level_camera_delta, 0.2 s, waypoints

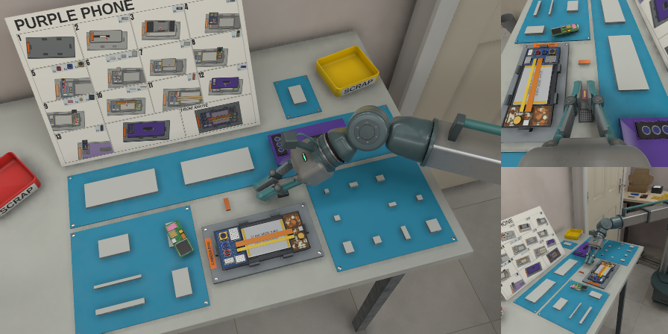R -1 791 440, -79 57 -20, -25 0 97, 8. Base. Camera 813, -3 85 53, 100 4 0

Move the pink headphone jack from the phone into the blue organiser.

R500506501501501500498
